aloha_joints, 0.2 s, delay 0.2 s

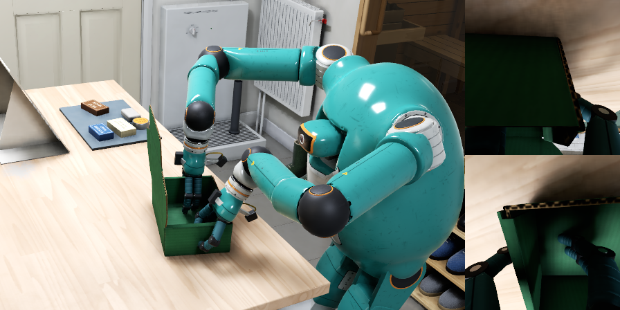R joints 88 43 -76 102 80 -86 -10, 450 -76 20, 7 -5 -100, 4 100 -5, 64, tips 0 -44 144, 12 31 145, -12 43 145. L joints 80 55 -78 126 46 -83 1, 463 127 24, 53 2 -85, 2 100 3, 8, tips 0 20 130, 12 -7 131, -12 -5 129. Torso joints 477. Base. Camera 761 1395 900, -25 -86 -44, -97 24 7
[1.399, 0.954, -1.367, 2.191, 0.797, -1.447, 0.023, 0.07, 0.000, 0.020, 0.130, 0.012, -0.007, 0.131, -0.012, -0.005, 0.129, 1.532, 0.743, -1.325, 1.774, 1.405, -1.507, -0.183, 0.51, 0.000, -0.044, 0.144, 0.012, 0.031, 0.145, -0.012, 0.043, 0.145, 0.477, 0.000, 0.000, 0.000]

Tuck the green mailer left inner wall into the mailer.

[1.399, 0.954, -1.367, 2.191, 0.799, -1.446, 0.021, 0.00, 0.000, 0.003, 0.123, 0.012, 0.009, 0.121, -0.012, 0.010, 0.118, 1.606, 0.789, -1.274, 1.805, 1.486, -1.600, -0.192, 0.53, 0.000, -0.044, 0.144, 0.012, 0.040, 0.145, -0.012, 0.043, 0.146, 0.477, 0.000, 0.000, 0.000]
